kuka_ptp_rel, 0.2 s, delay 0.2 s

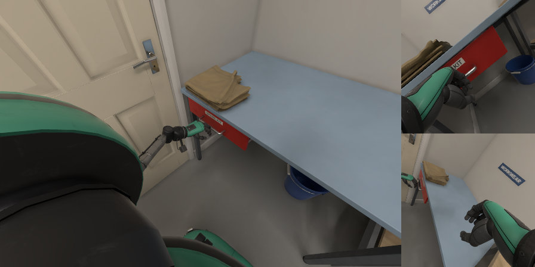R joints 67 96 -40 137 98 -51 12, 411 -213 1112, 21 15 -97, 79 55 26, 30, tips 15 24 124, 21 69 125, 4 69 125, -13 70 122, -28 72 109. L joints 6 24 13 68 99 -43 -89, 519 378 676, 47 -21 -86, -79 33 -51, 14, tips 15 -33 125, 21 -61 125, 3 -62 126, -12 -62 122, -28 -64 109. Torso joints 252. Base. Head 38 44. Camera 114 50 1302, 48 44 -76, 61 -79 -7

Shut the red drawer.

R: PTP_REL {A1 -0.05, A2 -0.18, A3 -0.01, A4 -0.13, A5 -0.11, A6 -0.08, A7 -0.01}
L: PTP_REL {A1 0.93, A2 -0.07, A3 -0.33, A4 -0.91, A5 -0.19, A6 0.04, A7 -0.10}
L: GRIP(13.6)
